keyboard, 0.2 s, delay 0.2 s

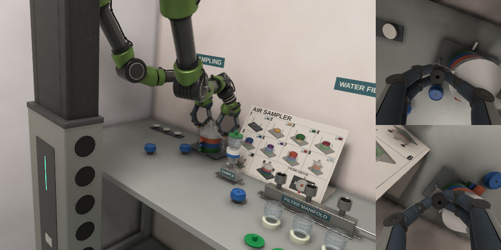R 218 454 1381, -7 100 0, -100 -7 -1, 16, tips 0 -17 145, 12 15 146, -12 16 146. L 102 455 1492, -7 100 4, 87 8 -48, 16, tips 0 18 144, 12 -16 146, -12 -15 146. Base. Camera 582, 3 30 95, 100 -9 0

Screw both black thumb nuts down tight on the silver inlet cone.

R> a1 f1 e23 x15 L> e24 x15
